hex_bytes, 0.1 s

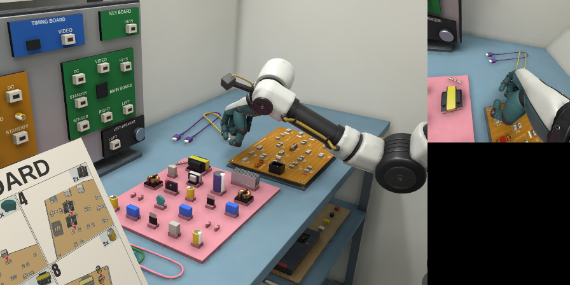R 51 439 1013, -21 97 -9, -35 1 94, 11, tips 17 29 107, 18 65 108, 6 43 74, -10 40 66, -21 39 60. Base. Camera 489, 1 40 92, 100 -3 0

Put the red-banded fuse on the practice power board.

8EE7F083C7D37F58E6E3D800800800800800800800800800800800800800800800800800800
